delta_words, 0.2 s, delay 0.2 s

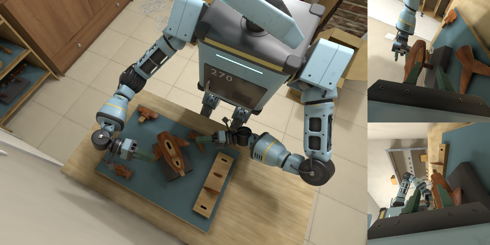R -133 824 215, 92 27 -28, -30 95 -6, 43. L 72 916 328, -99 13 -4, 13 98 16, 40. Base. Camera 1030, 0 91 42, 100 0 0

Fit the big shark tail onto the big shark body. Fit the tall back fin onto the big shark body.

R right 71 up 15 near 35 tipnear 5 ccw 6 tipleft 15 L right 2 down 6 away 15 tipaway 11 ccw 5 tipright 10 open 15 B500500500
